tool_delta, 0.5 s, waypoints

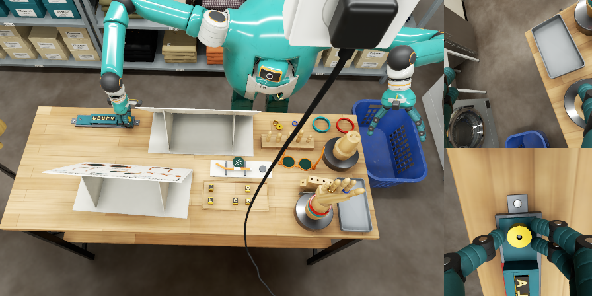R -366 1152 710, 1 100 0, -3 0 -100, 26, tips 0 -22 146, 12 21 147, -12 21 147. L 559 896 503, 16 76 -63, -82 46 35, 126, tips 0 75 145, 12 -74 147, -12 -74 147. Base. Camera 2066, 1 89 45, 100 -1 0

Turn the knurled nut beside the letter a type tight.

R499499500500500369499t500500499i500500500m500500500 L500500500 B500500500
